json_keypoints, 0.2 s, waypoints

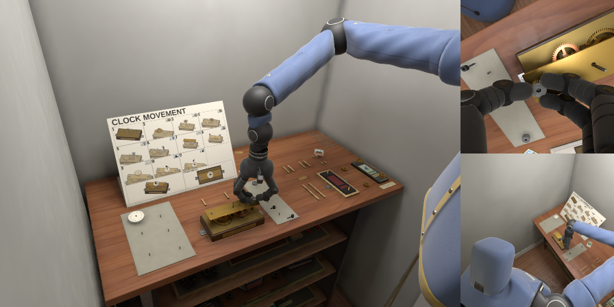R 625 -147 937, -1 0 -100, 86 50 0, 8, tips 0 -17 158, 15 13 160, -15 14 162. Base. Camera 294 612 1630, 42 -74 -53, -86 -52 4
{"arm": {"points": [625.8, -147.2, 1056.7, 613.0, -153.8, 936.8, 637.2, -139.7, 936.7], "thumb": [0.0, -17.1, 157.6], "index": [15.2, 13.2, 160.4], "middle": [-15.2, 13.7, 161.5]}, "base": [0.0, 0.0, 0.000]}

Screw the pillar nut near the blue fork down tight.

{"arm": {"points": [625.6, -148.0, 1056.0, 615.1, -149.2, 936.0, 634.9, -146.4, 935.9], "thumb": [0.0, -1.2, 147.4], "index": [15.2, 0.3, 151.6], "middle": [-15.2, -5.7, 150.0]}}
